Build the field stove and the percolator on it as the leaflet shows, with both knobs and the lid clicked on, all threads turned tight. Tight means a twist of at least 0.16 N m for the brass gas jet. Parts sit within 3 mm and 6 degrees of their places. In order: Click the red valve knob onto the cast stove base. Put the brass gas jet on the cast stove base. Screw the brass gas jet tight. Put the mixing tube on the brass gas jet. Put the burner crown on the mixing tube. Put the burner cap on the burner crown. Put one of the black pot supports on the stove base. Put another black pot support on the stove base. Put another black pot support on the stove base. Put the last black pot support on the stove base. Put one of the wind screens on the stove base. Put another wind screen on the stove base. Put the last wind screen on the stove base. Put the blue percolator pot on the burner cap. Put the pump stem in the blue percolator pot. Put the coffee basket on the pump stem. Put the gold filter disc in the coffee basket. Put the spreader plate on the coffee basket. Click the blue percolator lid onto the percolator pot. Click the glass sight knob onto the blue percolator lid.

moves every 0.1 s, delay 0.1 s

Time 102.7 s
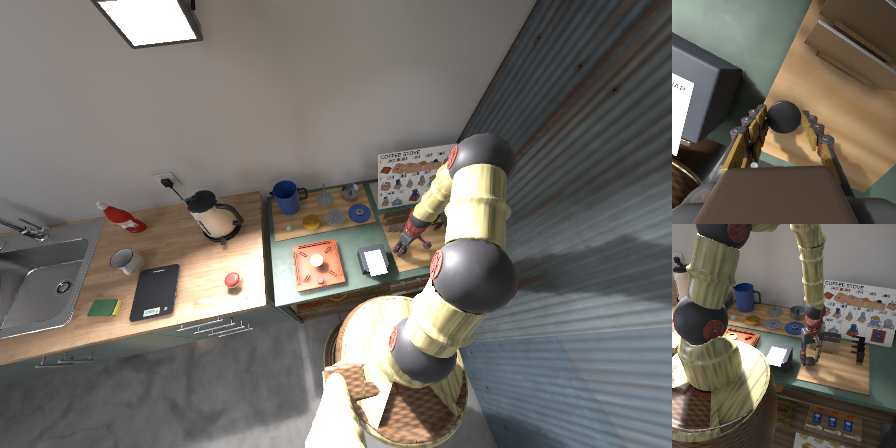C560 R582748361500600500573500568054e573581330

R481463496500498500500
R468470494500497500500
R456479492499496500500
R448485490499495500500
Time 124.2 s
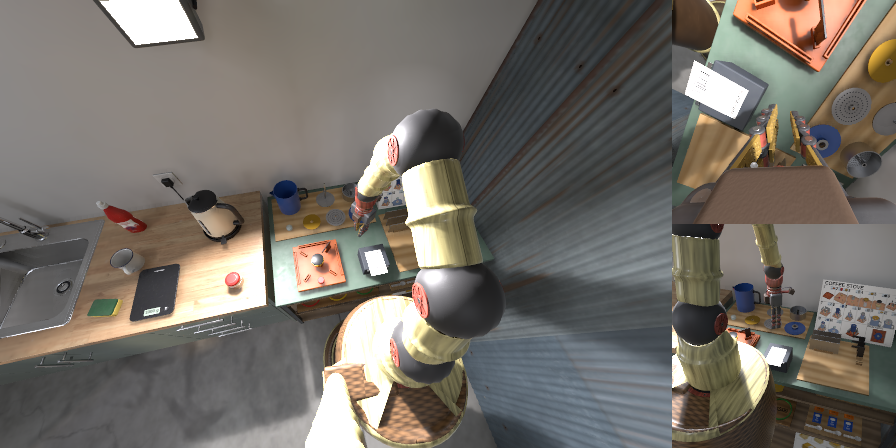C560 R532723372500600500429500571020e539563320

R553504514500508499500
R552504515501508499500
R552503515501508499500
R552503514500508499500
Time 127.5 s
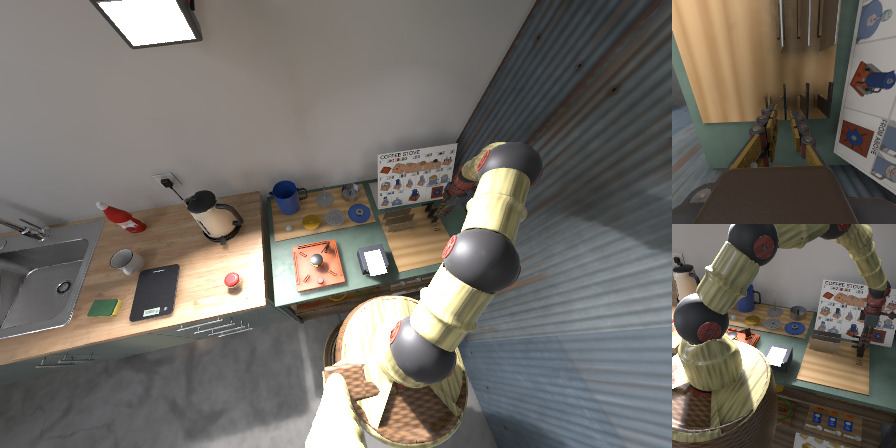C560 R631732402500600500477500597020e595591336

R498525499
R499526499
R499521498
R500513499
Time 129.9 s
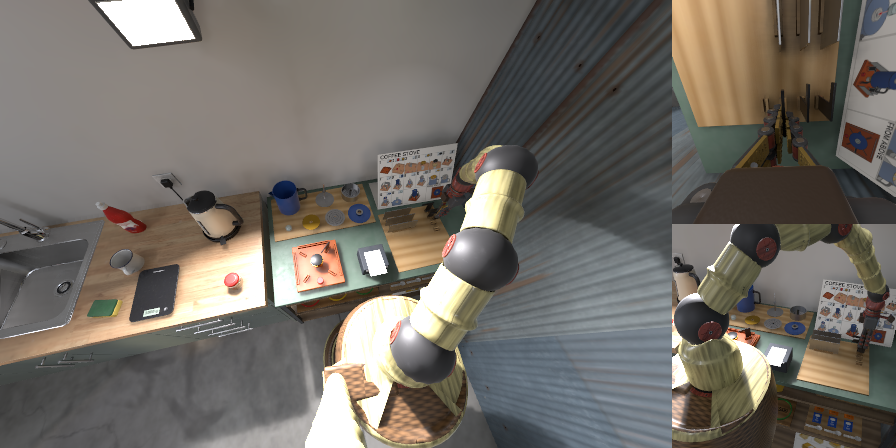C560 R630734402500600500478500598003e594592336

R478469489499504500500
R467475483499506500500
R458483478500507500500
R453490475500508501500
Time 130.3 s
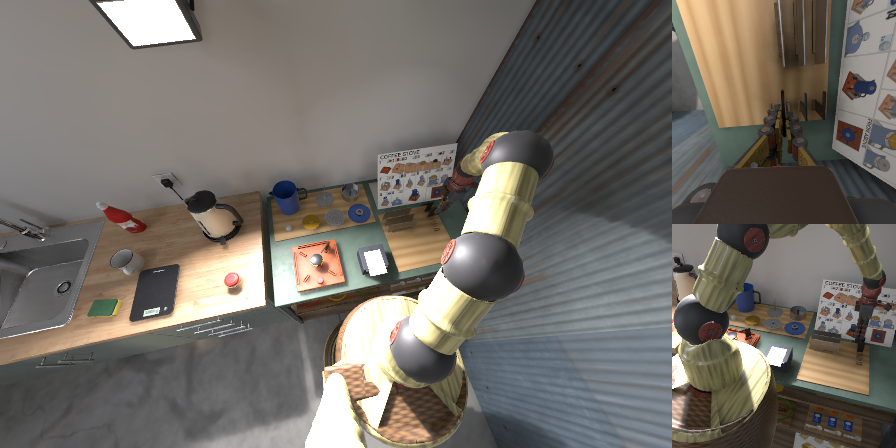C560 R622721398501600500483500599003e588579330

R451495474499508501500
R452497474499508501500
R452499474499508501500
R451499474500508501500
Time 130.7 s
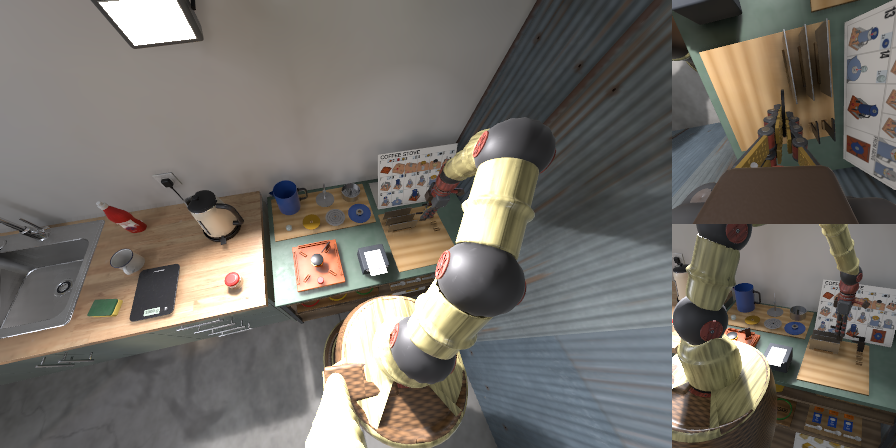C560 R602718388501600500495500600003e578569325

R451498474500509500500
R451498474500509500500
R451498474499508501500
R451498475499508501500
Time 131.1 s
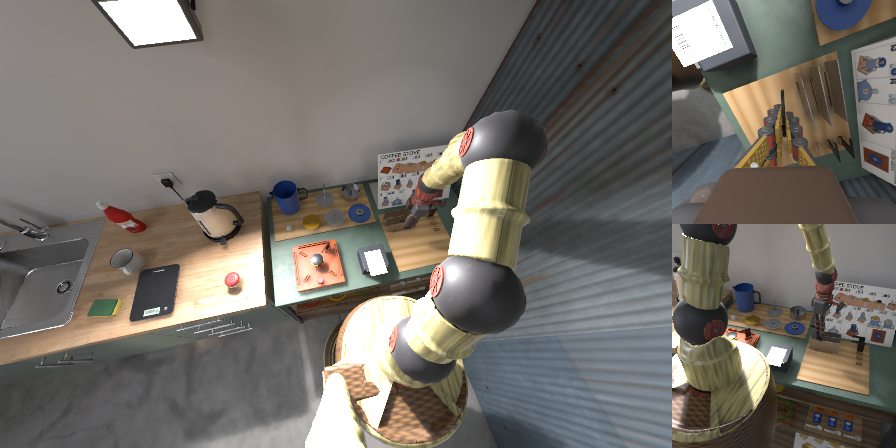C560 R582718376502600500508499600003e567563320

R451499475500508501500
R451499475500508501500
R451499474500508501500
R452498474500508501500
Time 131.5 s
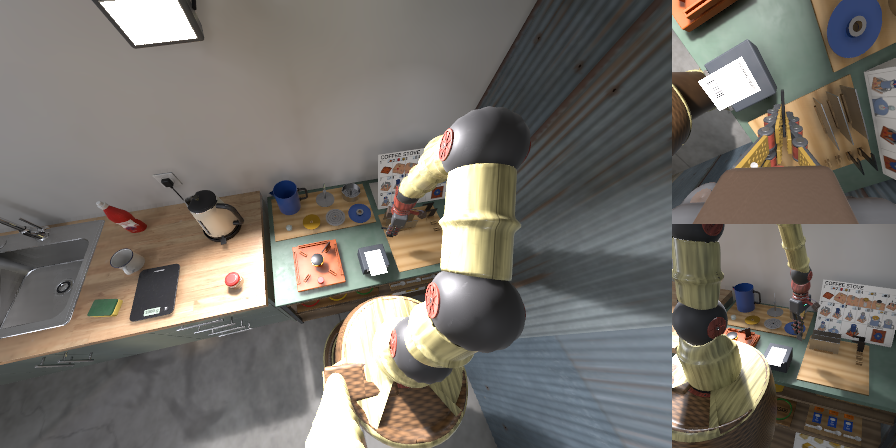C560 R559719364502600500522499598003e553558314

R452499474500509501500
R452499474499509502500
R452499475499508502500
R452498475499508501500
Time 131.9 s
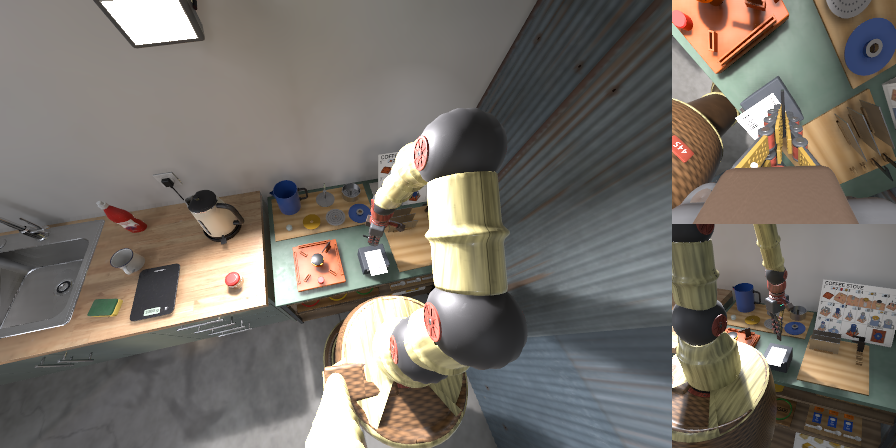C560 R541719355502600500533499595003e545556310

R452499474500508501500
R452499474500508501500
R453502475500508502500
R456505477499508502500
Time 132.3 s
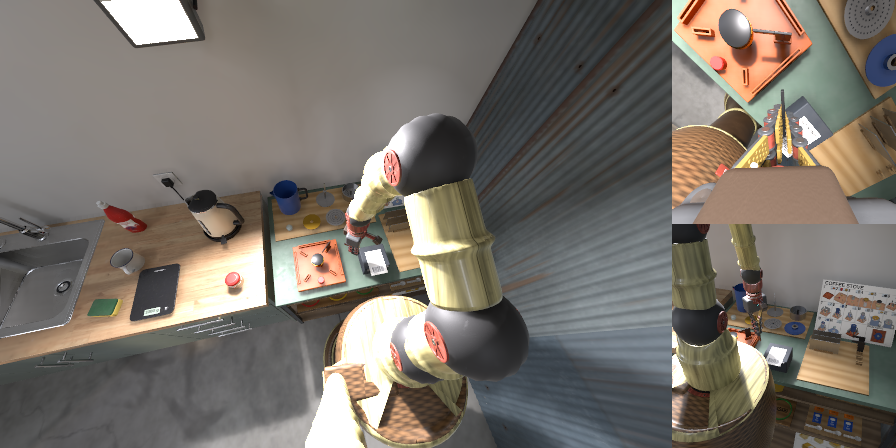C560 R521719344502600500544499590003e533554304

R464510481499506502500
R473515485499505501500
R483521490
R490524494500502501500
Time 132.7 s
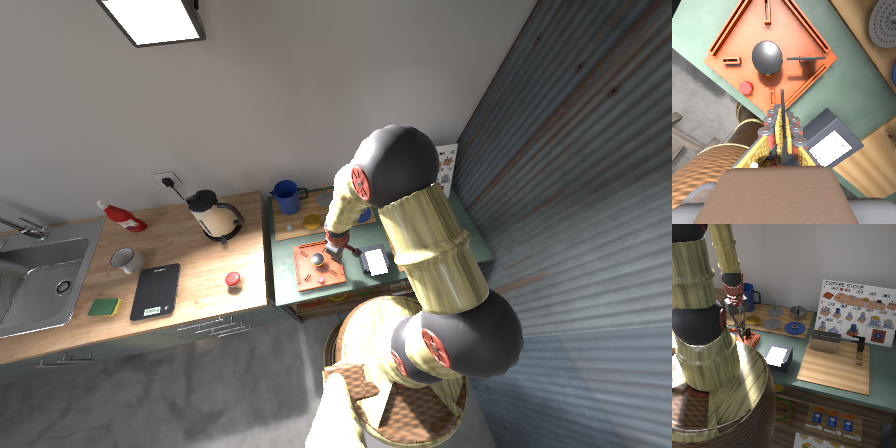C560 R505723336502600500552499585003e523557303

R495523497
R499518498
R501509499
hold
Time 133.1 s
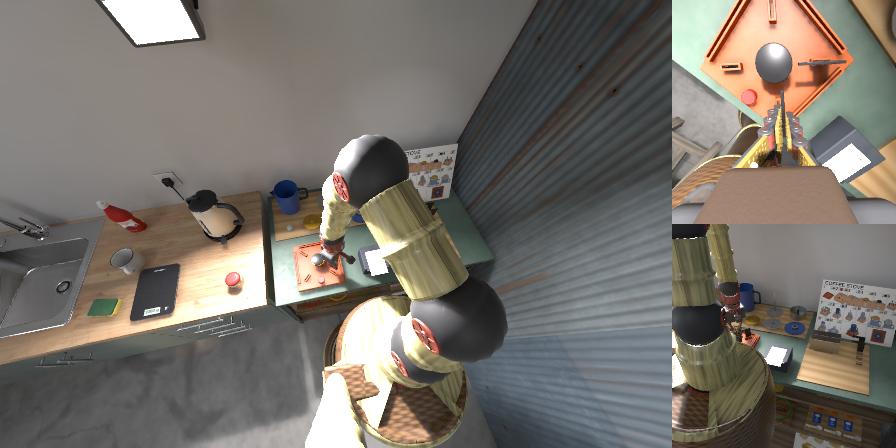C560 R502733334502600499554500584003e517565308

hold
Re497501508
hold
hold
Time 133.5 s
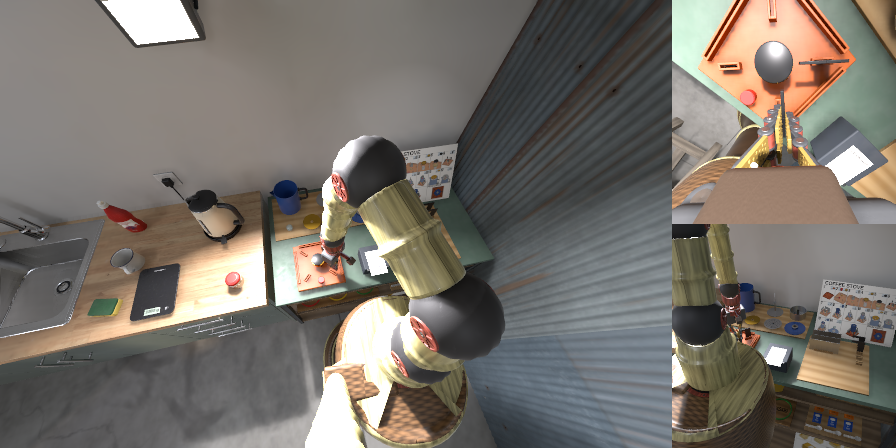C560 R502734334501600500554500584003e517565309

hold
hold
R503499498
R504499498
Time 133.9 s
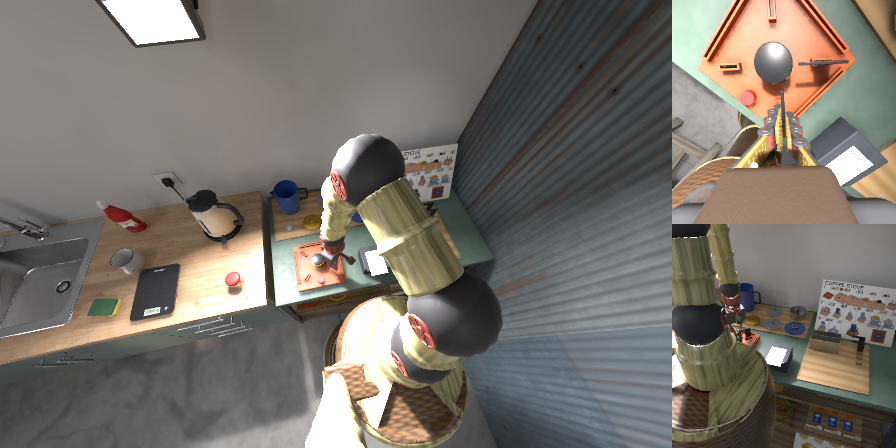C560 R502734334501600499554500584003e517565309

hold
hold
hold
R499499496
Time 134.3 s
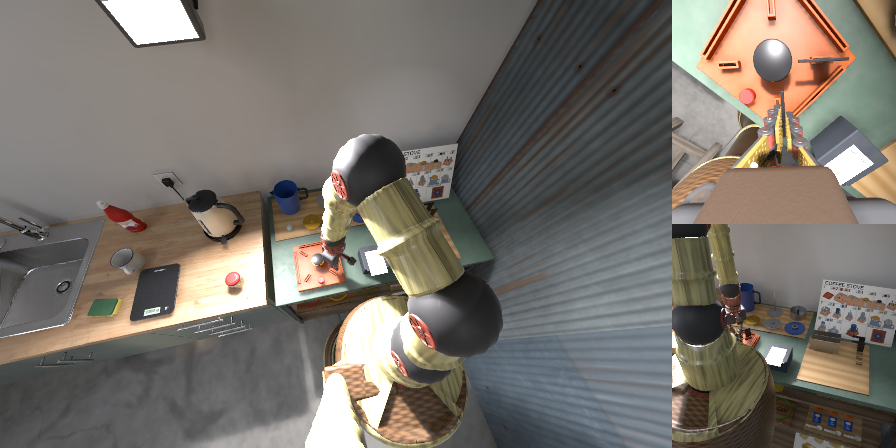C560 R503734334501600499554500584003e517565310

R498501494
R497501493
R497501494500500501500
R499502496
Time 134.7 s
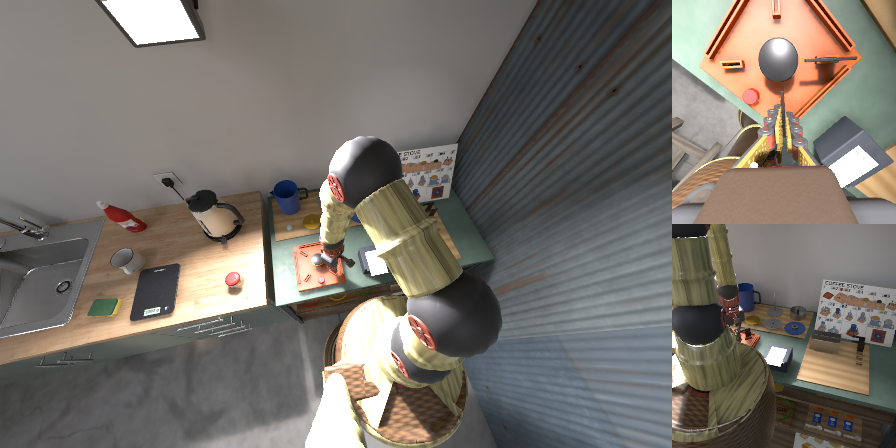C560 R501735332501600499554500584003e516566309

R501504498
R501504499
R501504499
hold
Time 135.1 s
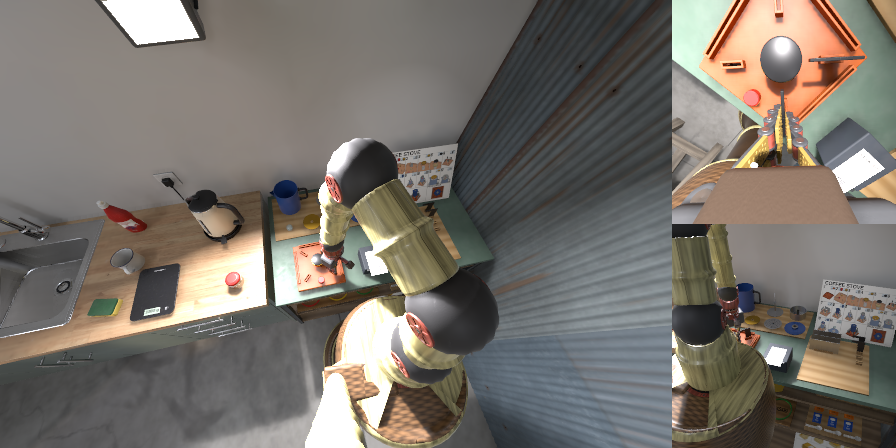C560 R501738331501600499554500584003e515567310

hold
hold
R501502499
R501505499
R501506499
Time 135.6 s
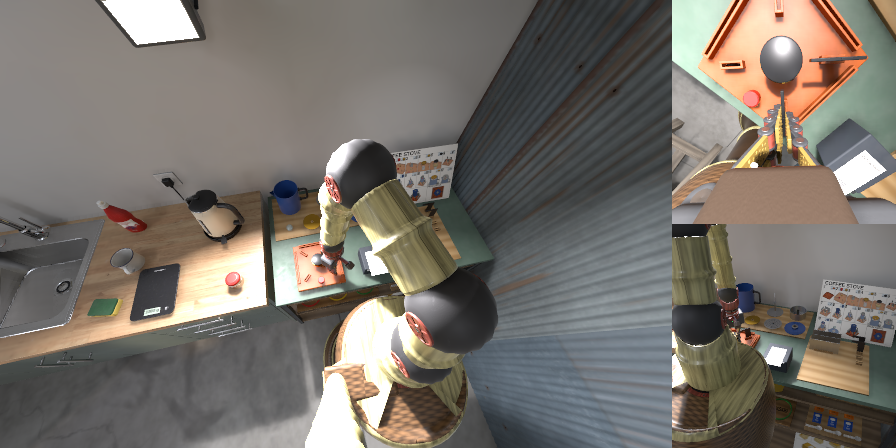C560 R501739331500600500554500584003e514568311

R501504499500500500510
R501501499500500500508
hold
hold
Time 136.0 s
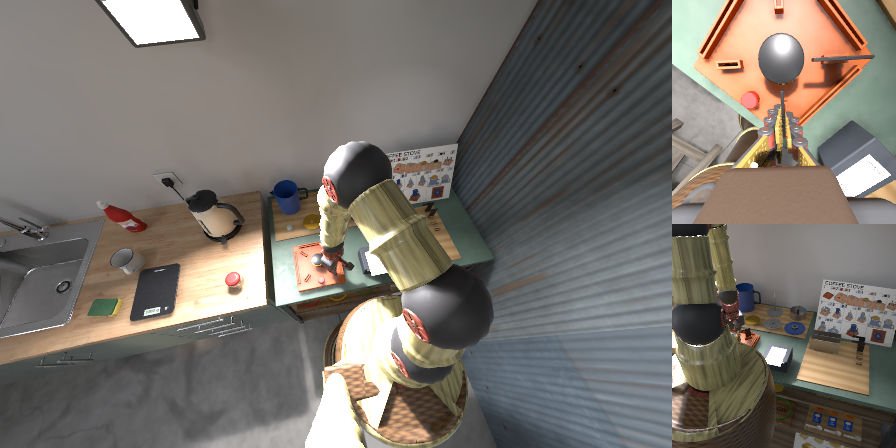C560 R501741331501600499554500584003e513570312

hold
hold
hold
hold
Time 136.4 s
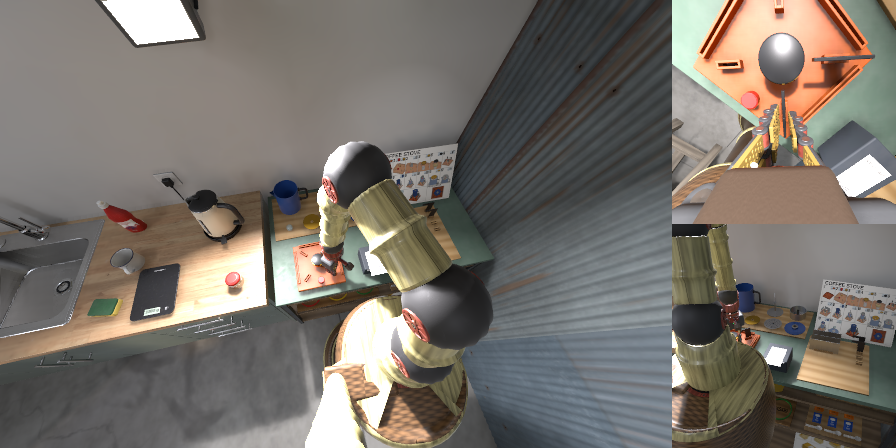C560 R501741331501600499554500584014e513571312

R502497499
R502489499
R501479499
R500466500
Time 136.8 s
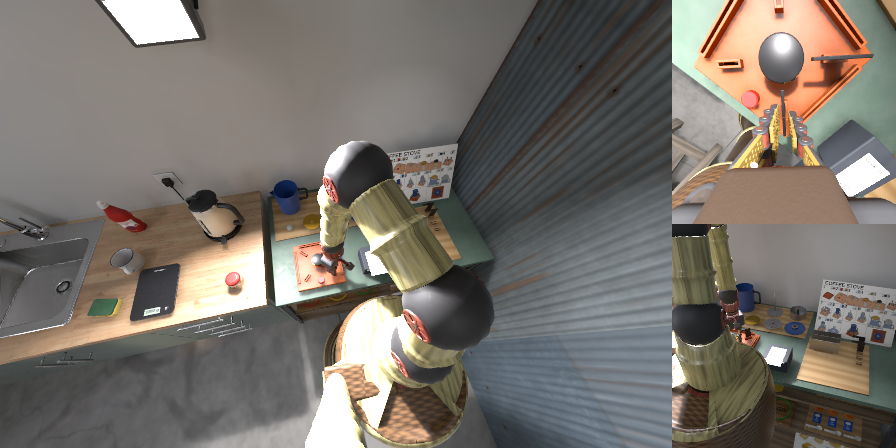C560 R501738331501600499554500584014e515567309

R501458499500500500506
R504456502
R509461504500499500500
R518470511499497499500
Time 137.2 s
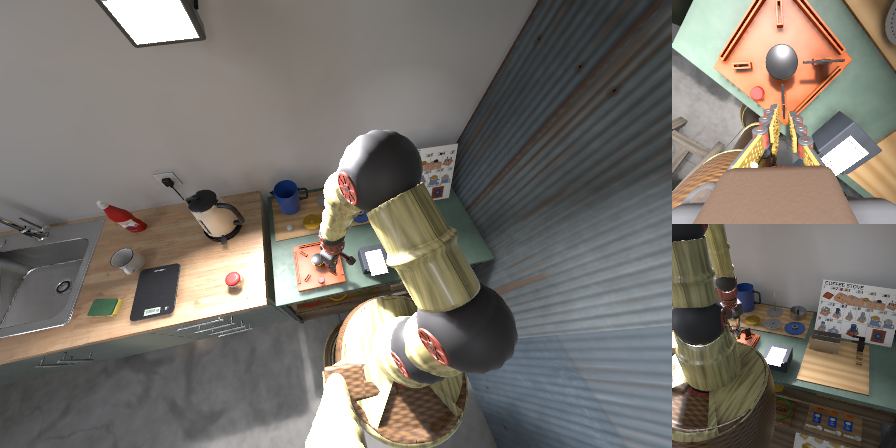C560 R502724331500600500554500584015e521557302

R529479518499495499500
R539489524500493500500
R546496527500492500500
R549502528500492499500
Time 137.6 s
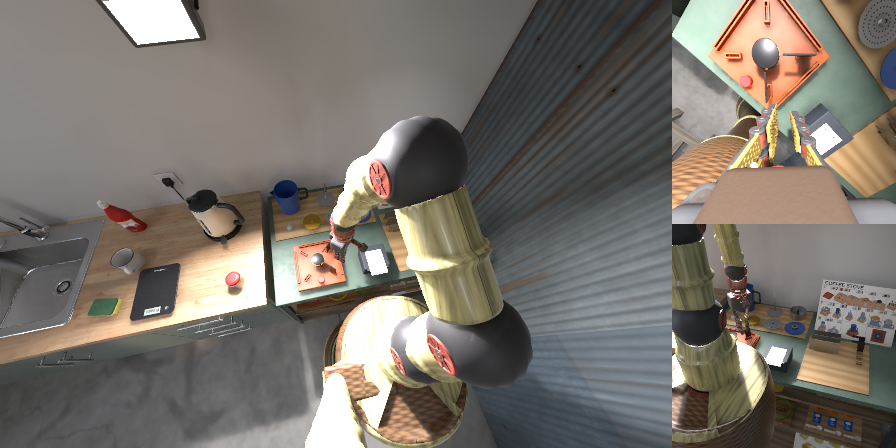C560 R512715339500600500548500588020e530551300

R549505528500492499500
R548506527501492499500
R549506527501492499500
R549506528501492499500
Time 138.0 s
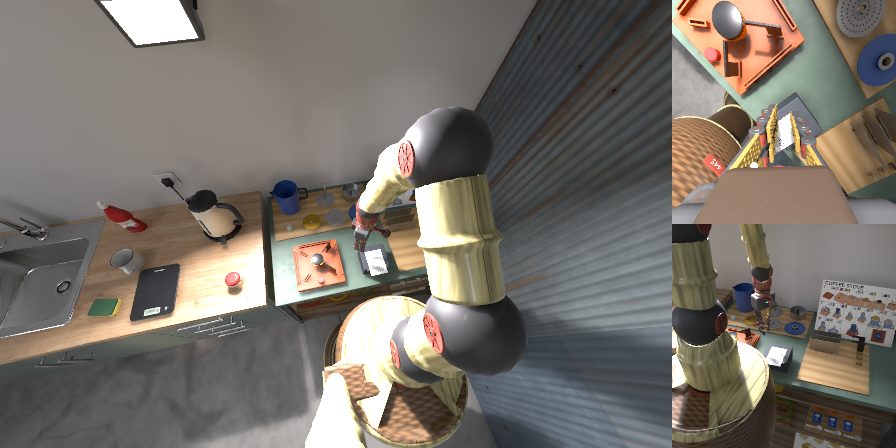C560 R532717351499600499537501593020e540553307

R549506528501492499500
R549506528501492499500
R549507528501492499500
R548507528501491498500
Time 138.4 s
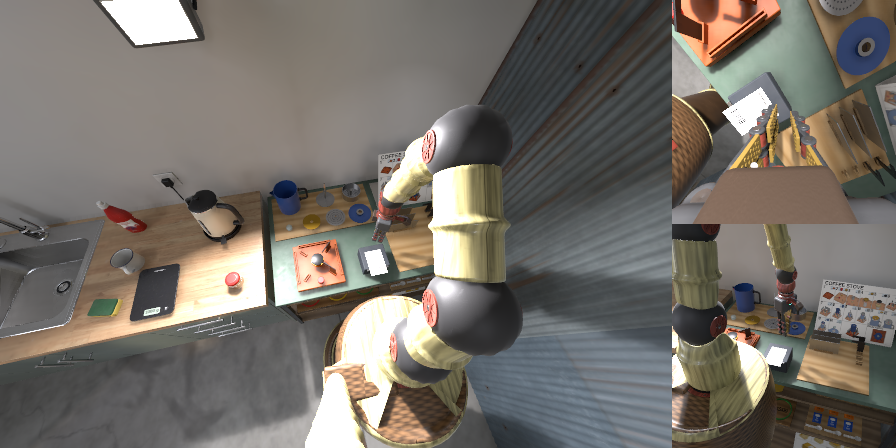C560 R551719363499600499526501597020e551558315

R548507527501491498500
R548506527501492499500
R548506528501492499500
R548506527500492499500
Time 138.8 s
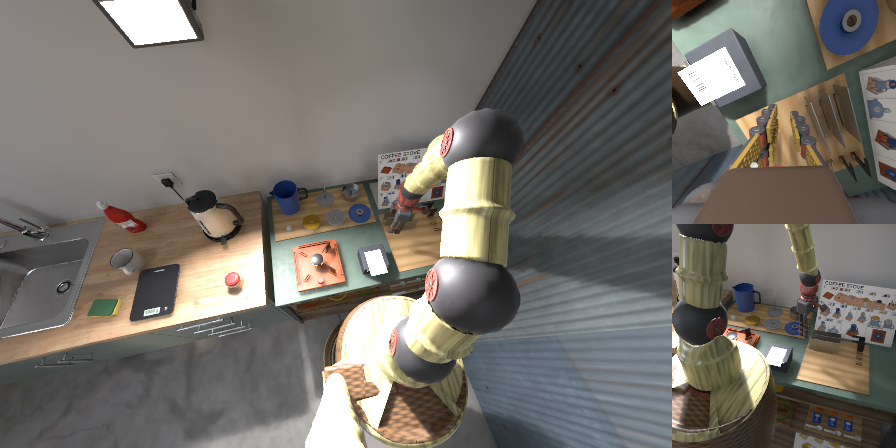C560 R571723375499600499514501599020e563564323

R548506528500492499500
R547507528501492499500
R546507527501492499500
R546506527501492499500
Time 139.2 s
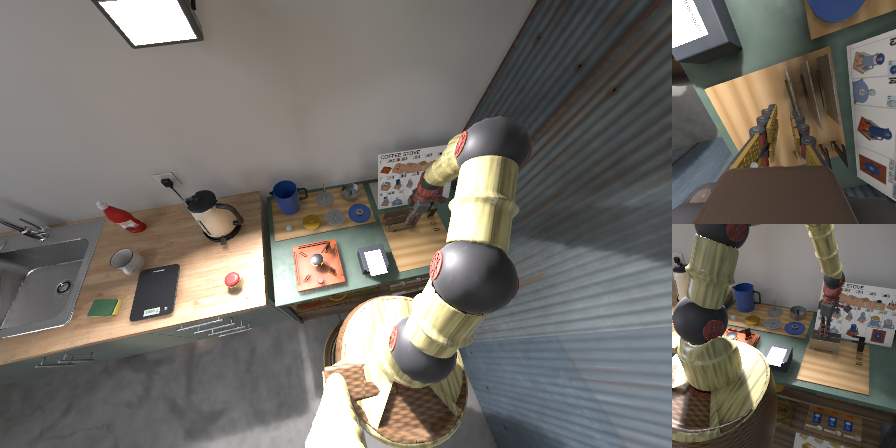C560 R591726388499600499502501600020e573573329

R547506527501491499500
R546506527501491499500
R545506527501492499500
R542505525501493499500
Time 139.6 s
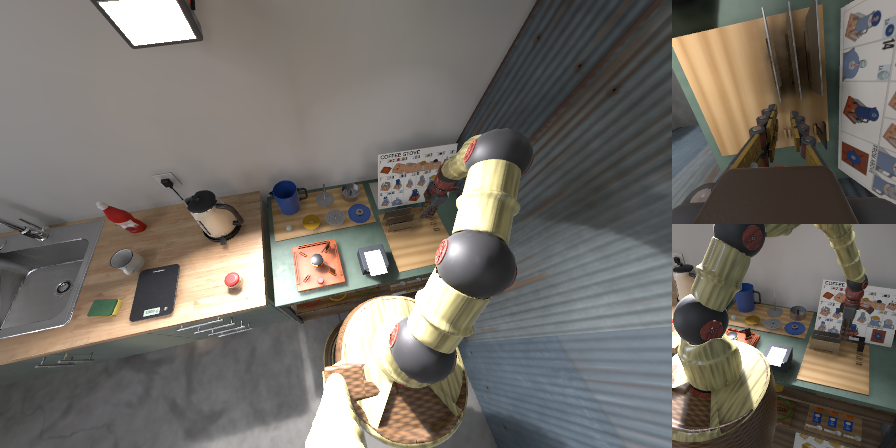C560 R611729400499600499489501599020e584583335

R538505522501493499500
R529503516501495499500
R518501511501497499500
R508499504501498499500
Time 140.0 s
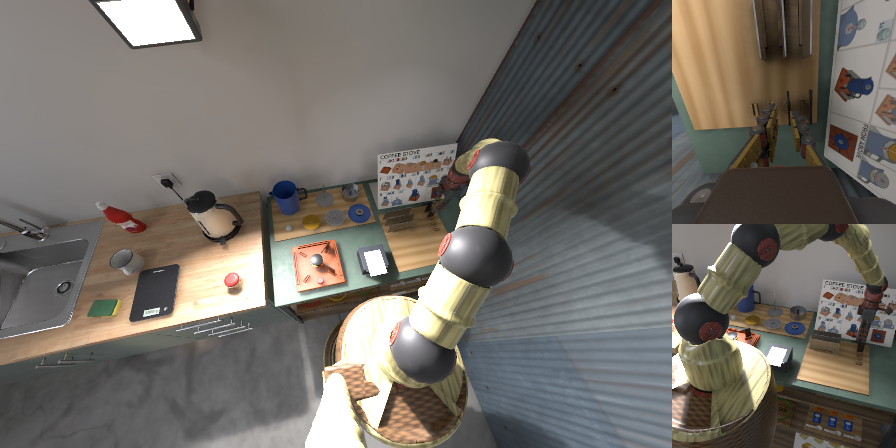C560 R627732410499600499479501598020e592594339

R502498501
hold
hold
hold
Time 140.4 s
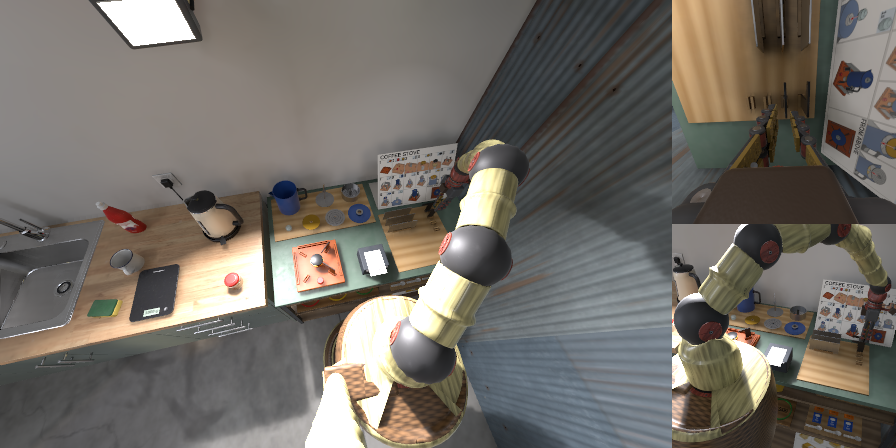C560 R629732412500600500477500597020e593595340

hold
R497498499
hold
hold
hold
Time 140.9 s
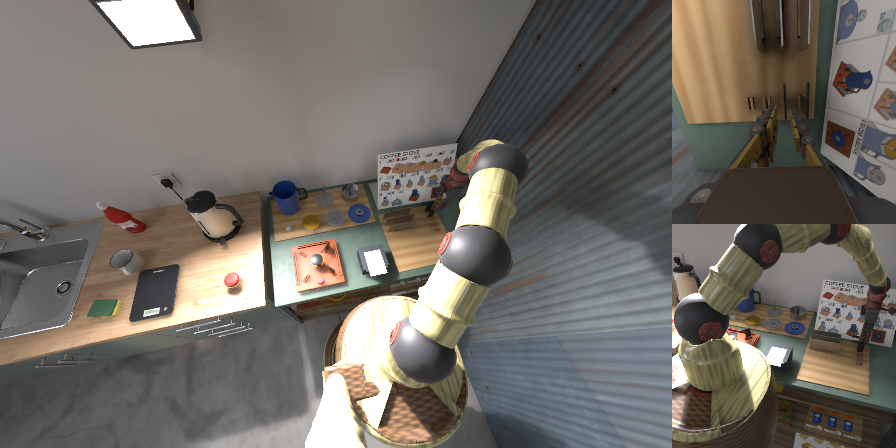C560 R629732412500600500477500597020e593595340

R499508499
R498518500
R498525499
R499525500
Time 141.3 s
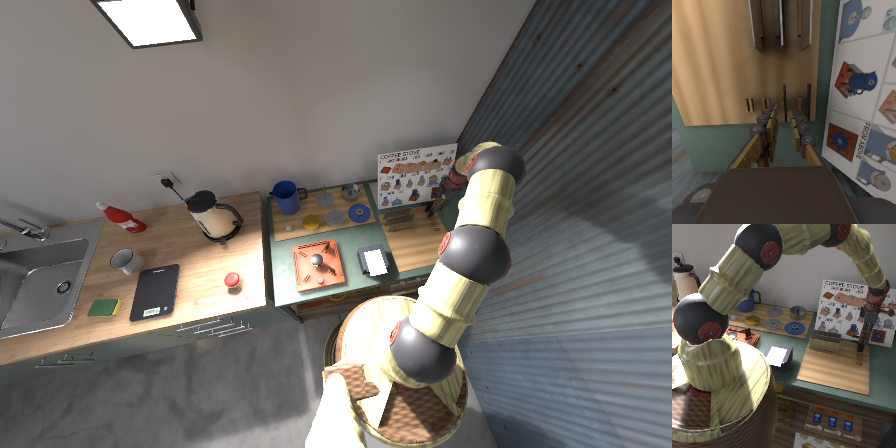C560 R629736412500600500477500597020e594599341

R499521499
R499513498
R499504498
hold
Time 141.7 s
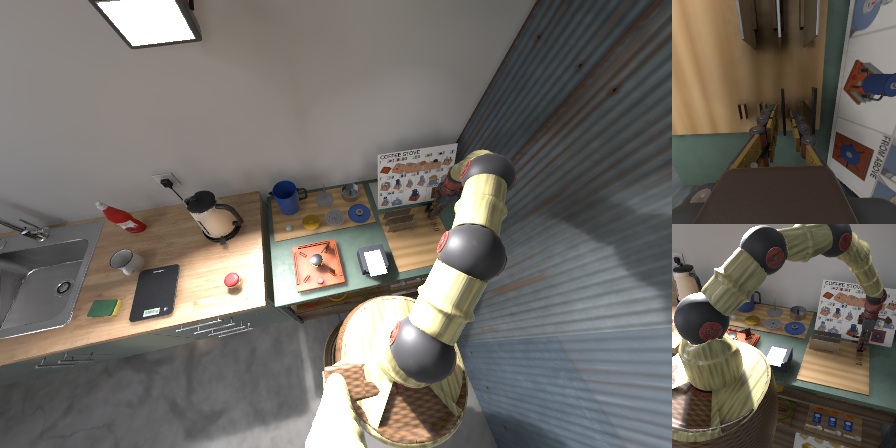C560 R628746412500600499477500597020e594605343

R499498499
R499498499500500500480
hold
hold
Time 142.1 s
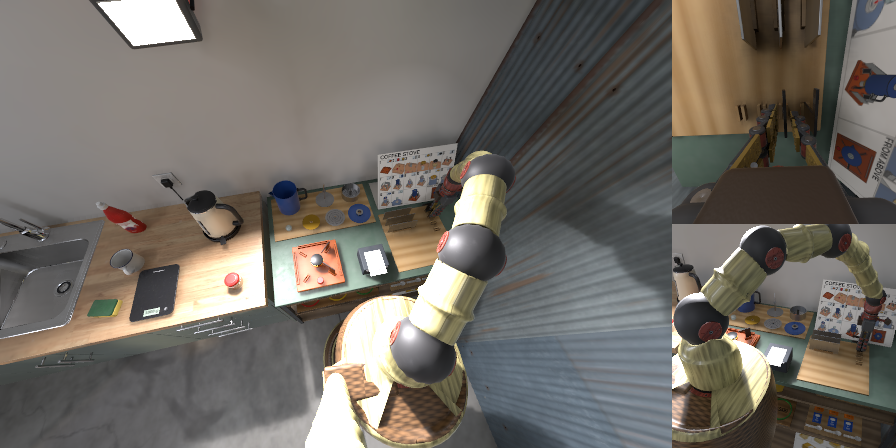C560 R628747412500600500477500597020e595606343

hold
hold
hold
hold
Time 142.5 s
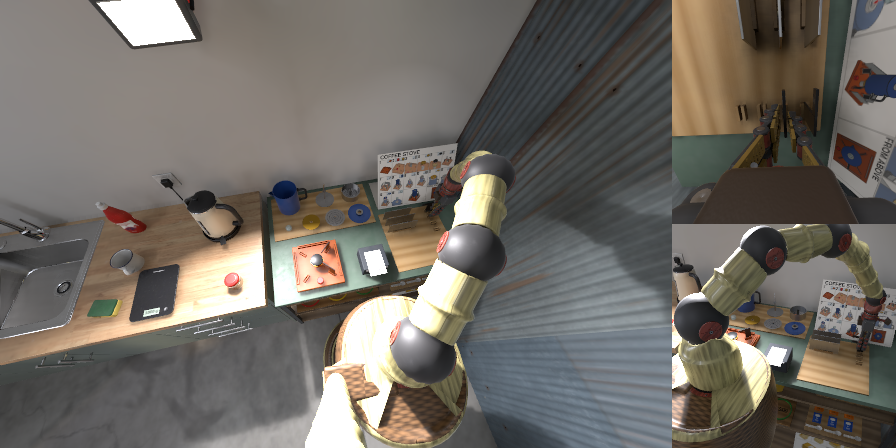C560 R628747412500600500477500597008e594606343

hold
hold
hold
R499496499
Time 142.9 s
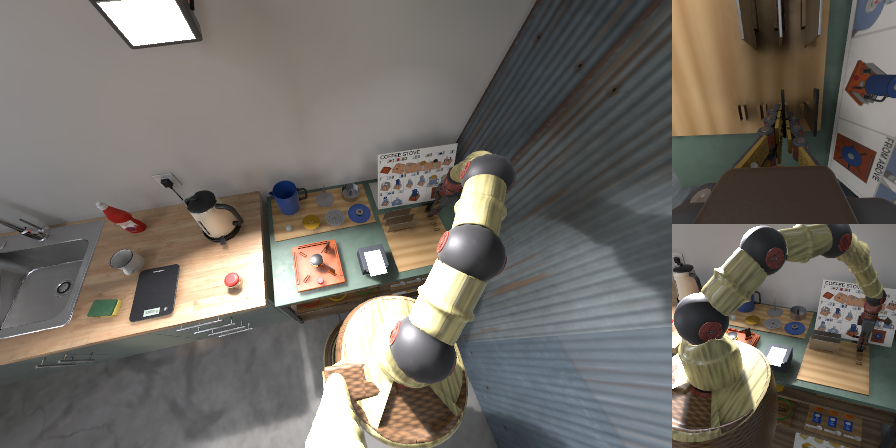C560 R628747412500600500477500597003e594606343

R499489499
R499478500
R500465500
R499456499
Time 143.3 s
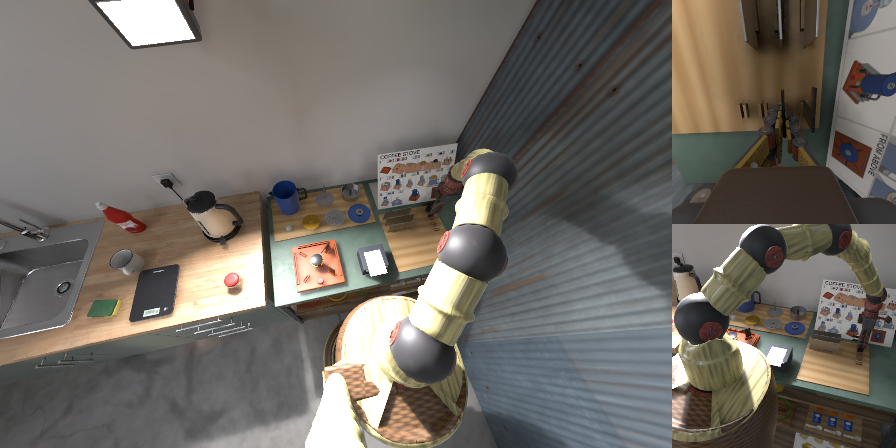C560 R628743412500600499477501597003e594603342

R495455496500502500500
R489459493500505500500
R478467487500509500500
R467474482499513500500
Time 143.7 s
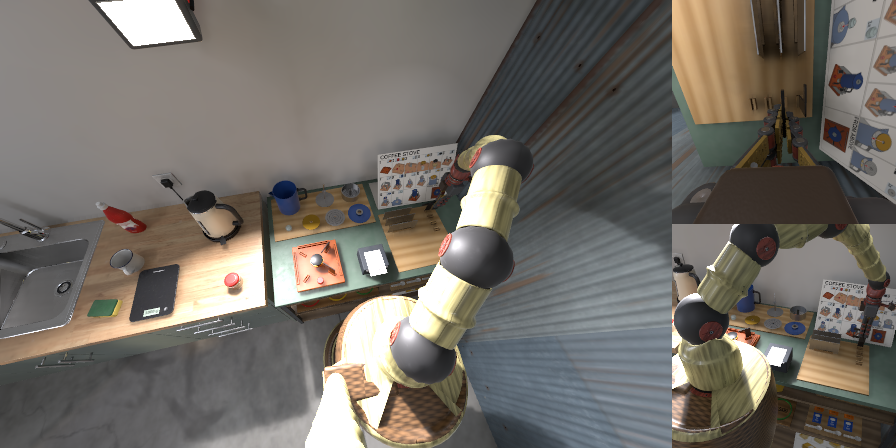C560 R625724410500600501483499598003e589585336

R459483478499516501500
R457489476499518501500
R456494475499519501500
R456496475500519500500
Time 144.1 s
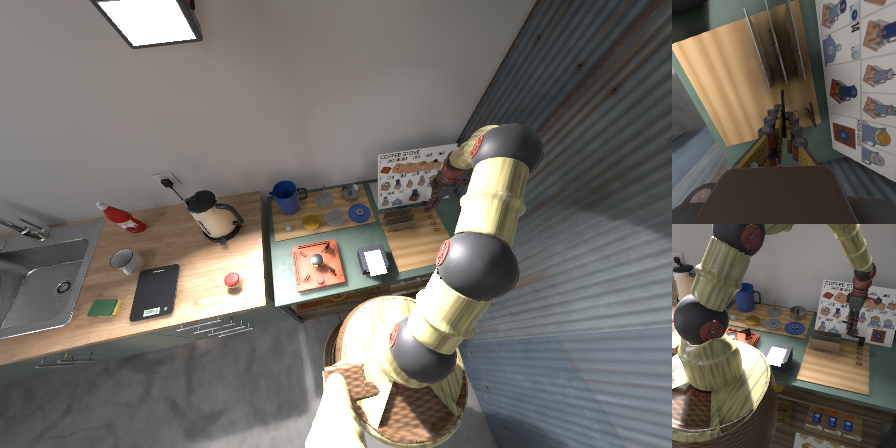C560 R611718402500600500504500600003e582576332

R456497474500519500500
R456496474499519501500
R456496475499518501500
R456496475499518501500
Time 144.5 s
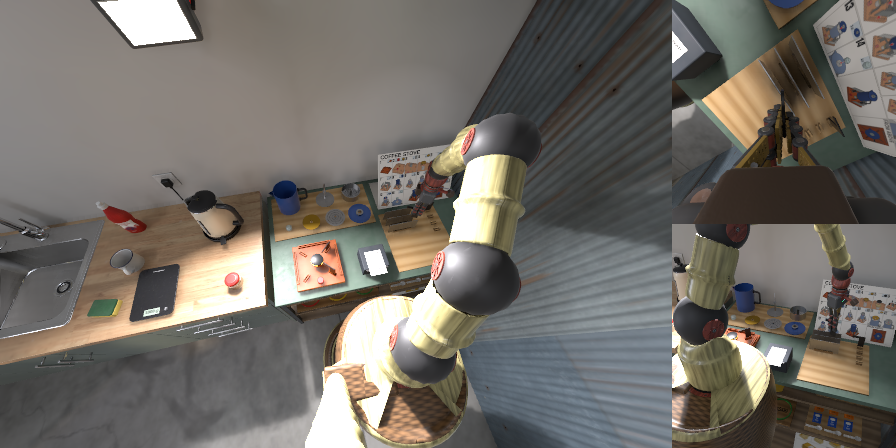C560 R593717392501600500532499595003e572568326

R456496475500519501500
R456496475500519501500
R456496475500518500500
R456496475500518500500
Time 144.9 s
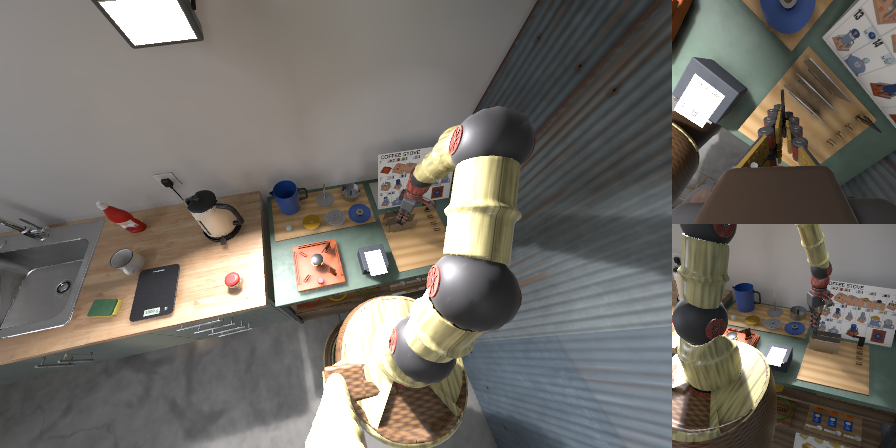C560 R574716381501600500557499582003e563562321

R456497475499519501500
R456496475499519501500
R456496475500518501500
R457496475500518501500
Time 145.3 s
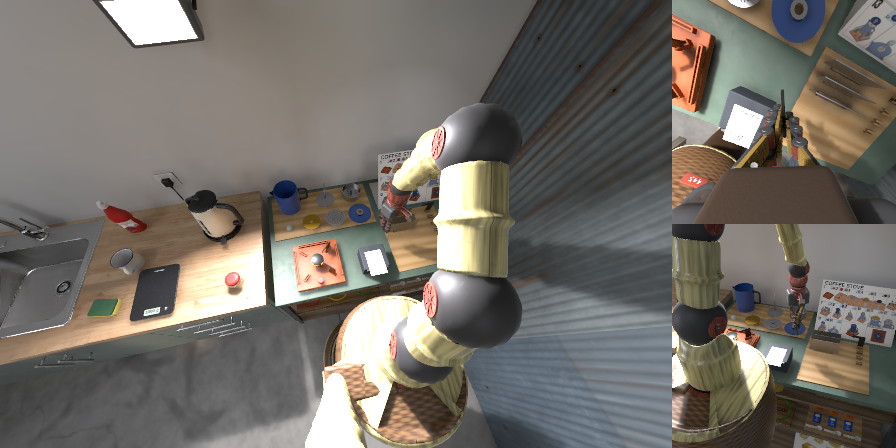C560 R556715371502600500578499563003e553557315

R457497475500519501500
R457497475500519501500
R457497475500519502500
R457496475499518502500
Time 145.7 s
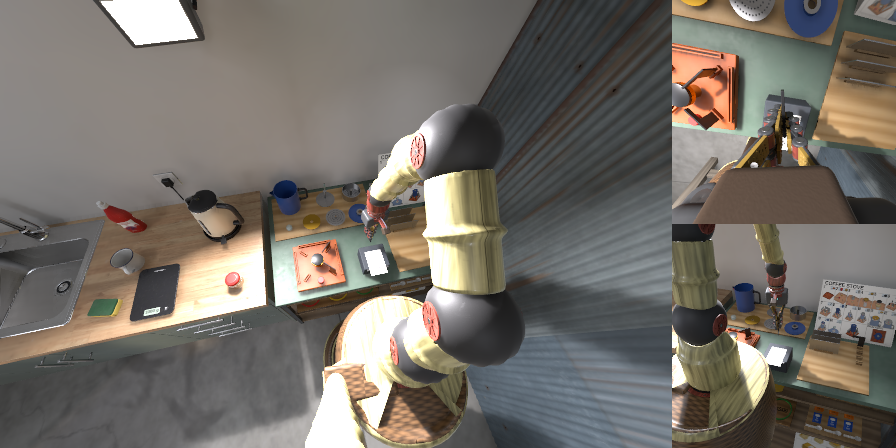C560 R538714360502600500592498539003e543554309

R457496476500518501500
R457496476500519501500
R457496476500519501500
R457497475499518502500e478498493
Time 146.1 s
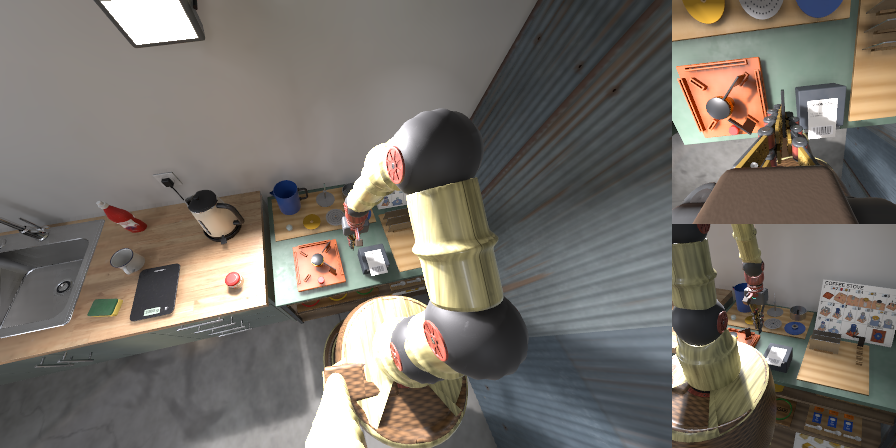C560 R519713350502600501599498512003e534552303

R457497475499518502500e477498493
R457496475500519501500
R457497474500519501500
R457497475499519502500
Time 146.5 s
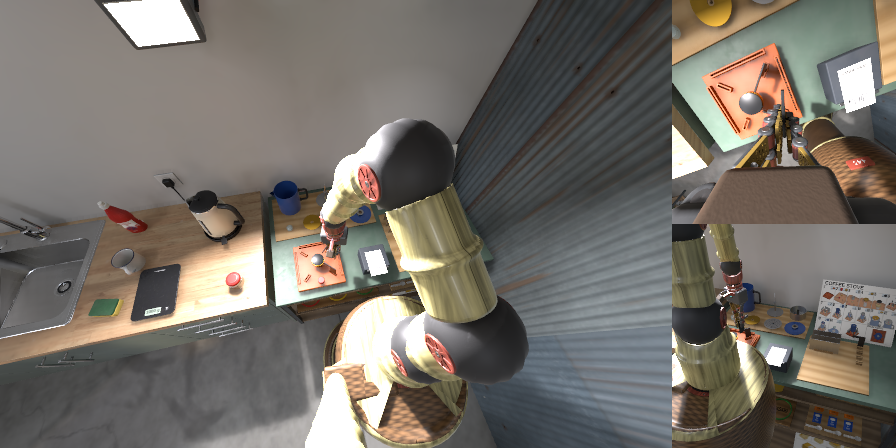C560 R501714339502600500599498484003e524552298

R458499476499518502500
R460503477499517501500
R466509480500515501500
R473515484500512501500
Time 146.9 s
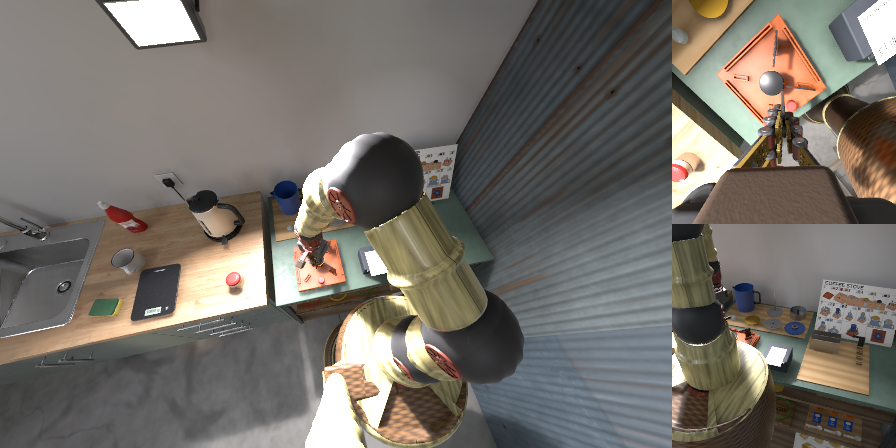C560 R483714329502600500591498458003e515553293

R482521489500508502500
R490526493499505501500
R496528497
R499528499
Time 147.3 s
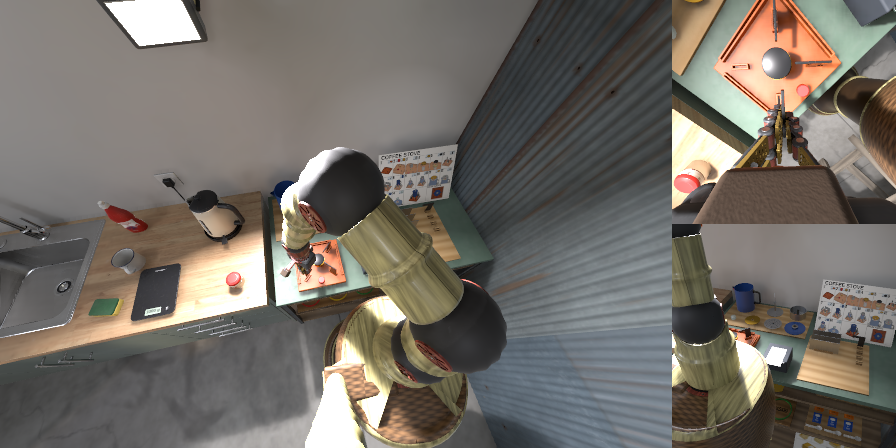C560 R475723324502600499584498446003e506559295

R501524499501500501500
R501518499
R501509499
R501502499
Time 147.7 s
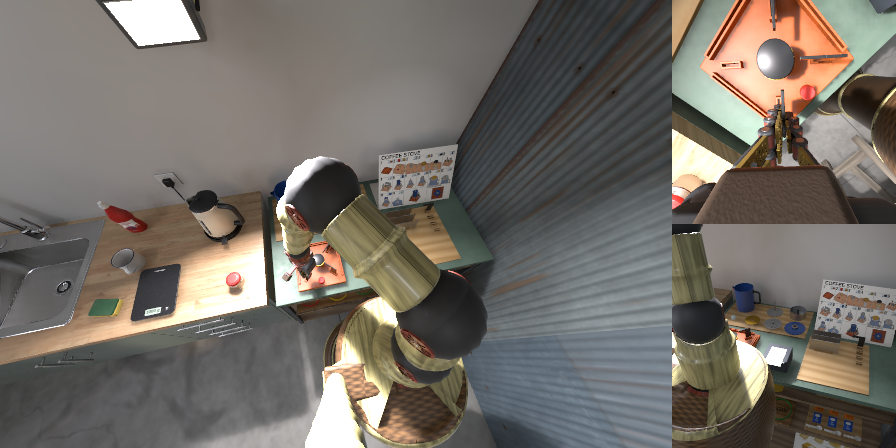C560 R474734323501600499584499446003e500567300

hold
hold
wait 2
R502498499
R503498499
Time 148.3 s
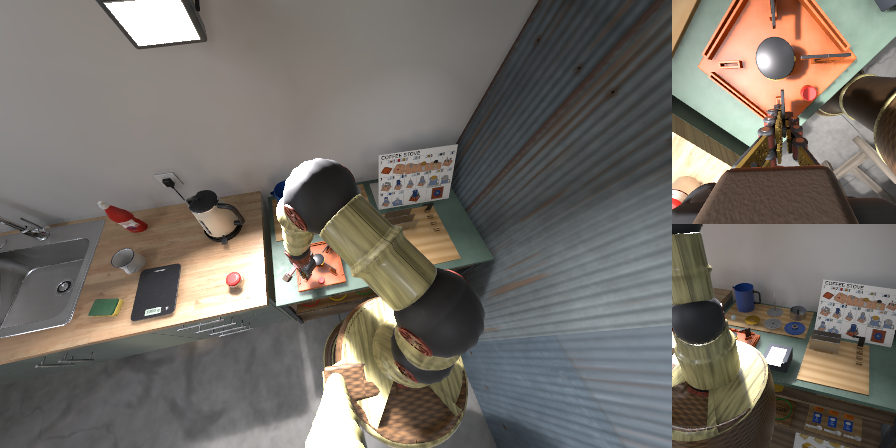C560 R474735323501600500584499446003e500568300

hold
hold
hold
R498500501
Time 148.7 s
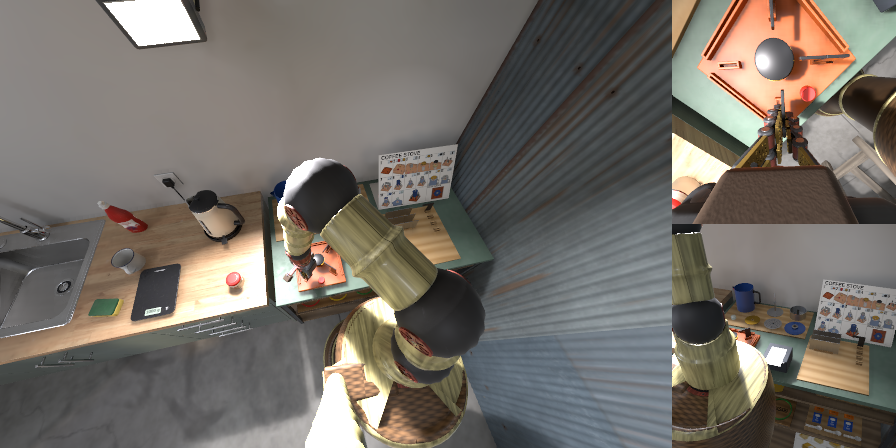C560 R475735323501600500584499446003e500568300

R496501503
R496501504
R496501504500500501500
R498502501
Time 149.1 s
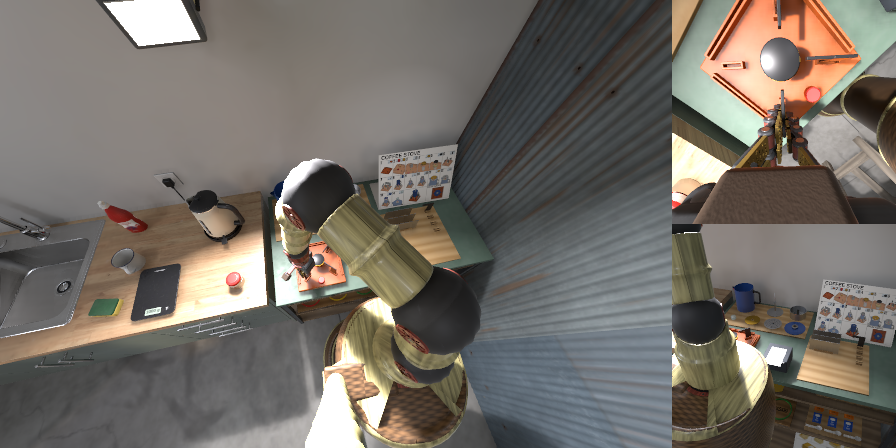C560 R473736325501600499584499446003e499569301

R501504499
R502504499
R501504499
hold
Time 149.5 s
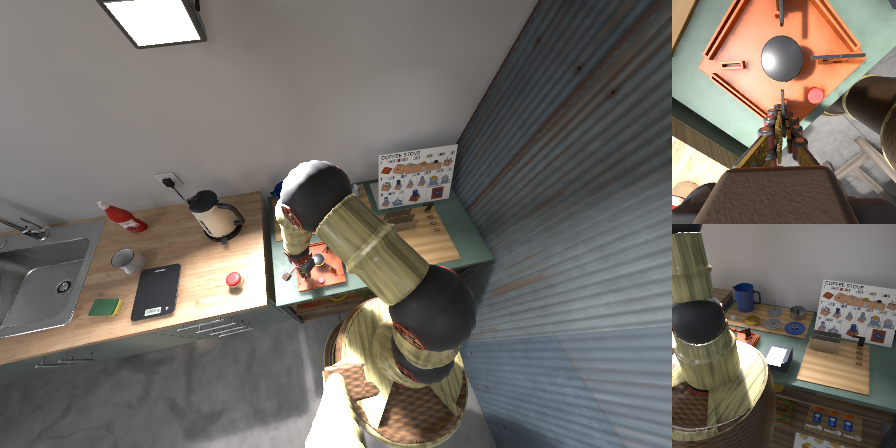C560 R472739325501600499584499446003e498571302

hold
hold
R501501500
R501505500
R501506500
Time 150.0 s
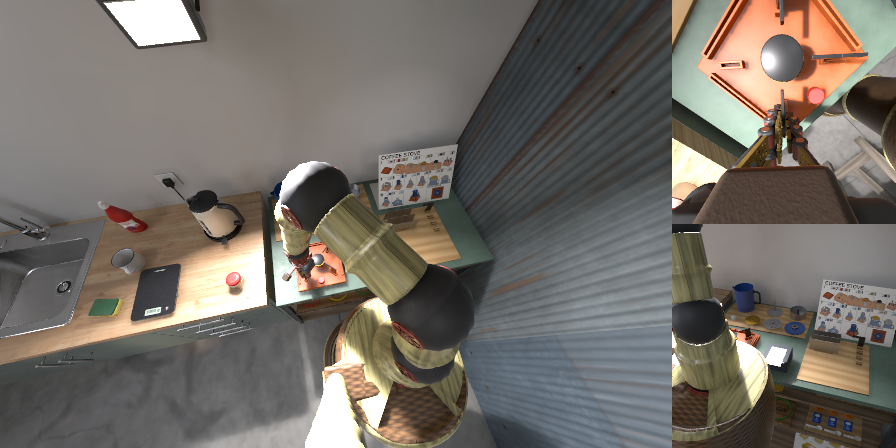C560 R472740325501600499584499446003e497572303

R501504499500500500510
R500501499500500500508
hold
R501498499501500501500
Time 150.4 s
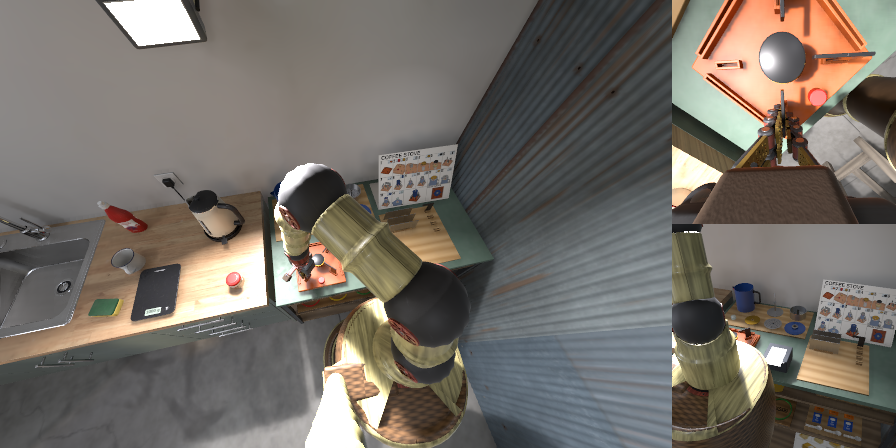C560 R472742325501600499584498446003e496574304

hold
hold
R502497499
R501490499
